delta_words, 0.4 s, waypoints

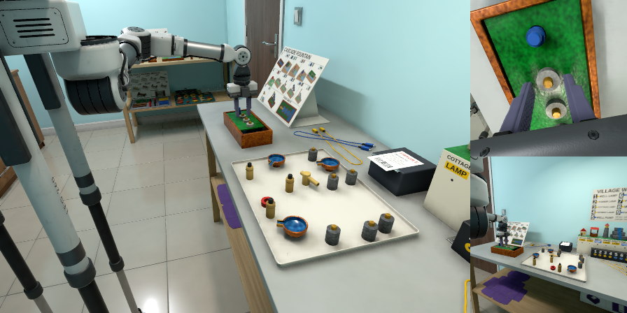R 17 388 1069, 0 100 0, 96 0 28, 36. Base. Camera 1262, -2 48 88, 100 4 0

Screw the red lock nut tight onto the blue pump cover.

R right 9 up 29 near 87 cw 5 open 9 B500500500
